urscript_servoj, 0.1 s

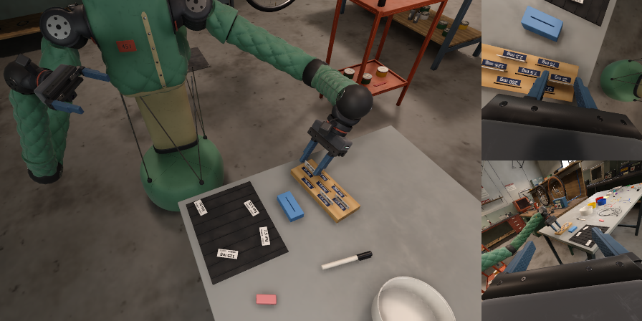R joints 31 26 -6 145 -115 69 13, 576 -99 274, 54 84 -7, 83 -55 -12, 110. L joints 42 53 -22 97 -91 95 -46, 797 433 48, 15 -52 -84, -96 -28 0, 49. Torso joints 547. Camera 1269 131 691, -64 13 -75, 26 96 -5
servoj([0.5347, 0.4567, -0.1092, 2.5237, -2.0011, 1.1995, 0.2308]) # right
rq_move(0) # right
servoj([0.7388, 0.9285, -0.3870, 1.6849, -1.5836, 1.6555, -0.8046]) # left
rq_move(141) # left
set_torso([0.547])

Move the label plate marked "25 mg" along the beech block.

servoj([0.7297, 0.9294, -0.3849, 1.6851, -1.5837, 1.6466, -0.8142]) # left
rq_move(155) # left
